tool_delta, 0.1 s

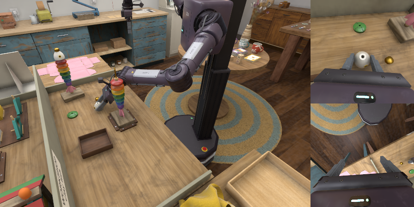R -173 318 1225, -1 100 0, 12 1 -99, 110. L -318 604 754, -68 71 -21, -29 0 96, 48. Camera 626, 0 61 79, 100 0 0

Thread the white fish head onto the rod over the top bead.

R500500500 L504500496500500500497
